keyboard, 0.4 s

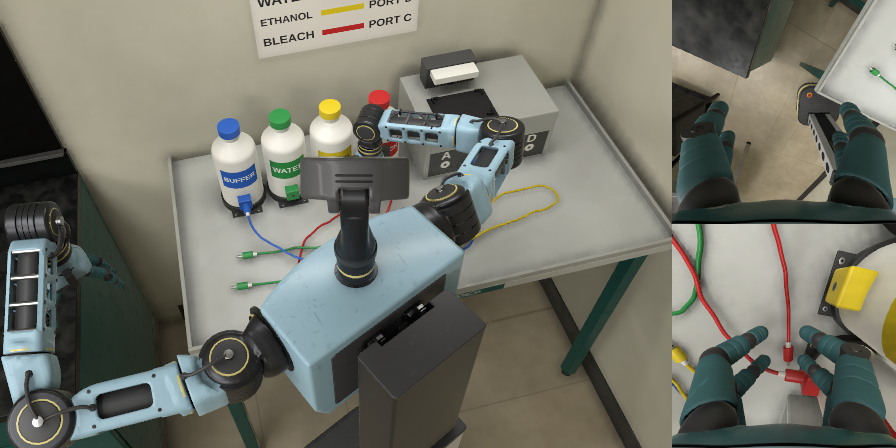R 43 1254 1081, 0 100 -1, -41 1 91, 31, tips 19 -24 131, 19 24 131, -19 23 131, -19 -24 131. L -506 1008 618, 0 100 0, 79 0 62, 112, tips 19 66 131, 19 -66 131, -19 -66 131, -19 66 131. Base. Camera 1325, -3 79 61, 100 4 0

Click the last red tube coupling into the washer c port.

R> f2 w1 x1
